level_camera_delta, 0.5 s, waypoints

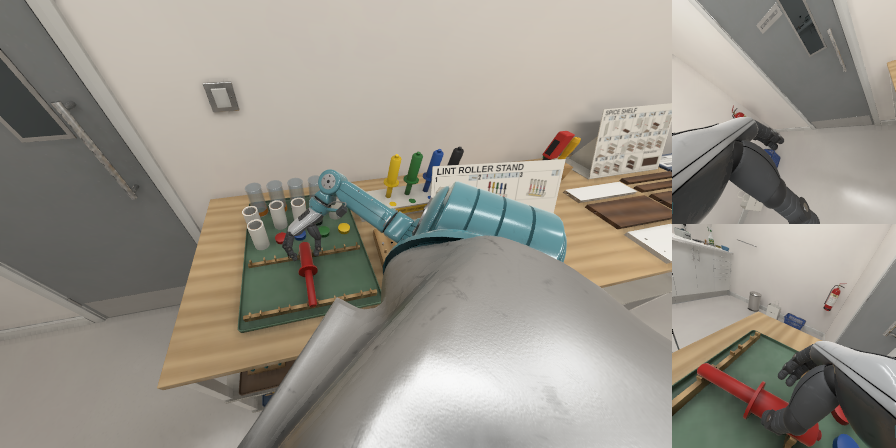R -91 536 399, 8 93 -37, -98 0 -21, 48, tips 15 15 124, 22 78 125, 4 79 125. L -536 89 -141, 0 100 0, 85 0 -53, 96, tips 15 12 123, 21 -106 124, 4 -106 125. Base. Head -58 46. Camera 618, 0 72 70, 100 0 0

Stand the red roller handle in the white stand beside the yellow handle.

R501540500500500500500t500500500i500500500m500500500 L500500500 B500500500
